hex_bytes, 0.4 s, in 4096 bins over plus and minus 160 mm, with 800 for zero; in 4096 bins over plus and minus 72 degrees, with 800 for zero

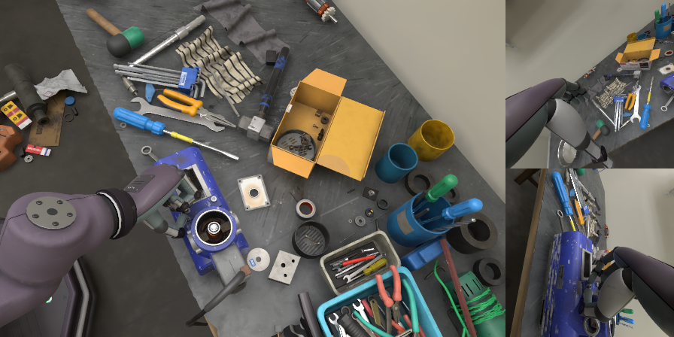R -62 588 182, 57 82 -10, 19 -1 98, 2, tips 17 29 119, 17 56 120, 6 37 66, -9 36 57, -23 35 52. L -286 357 488, 0 100 0, -87 0 -49, 114, tips 15 24 137, 21 -109 141, 4 -109 140, -13 -110 136, -28 -111 118. Camera 690, 6 91 41, 100 -7 0

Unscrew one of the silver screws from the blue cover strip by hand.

7FC7DF7FF9338009B7F367FE7F380A8008008008008008008008008008008008007FF801800800800800000800800800800800800800800800800800800800800800
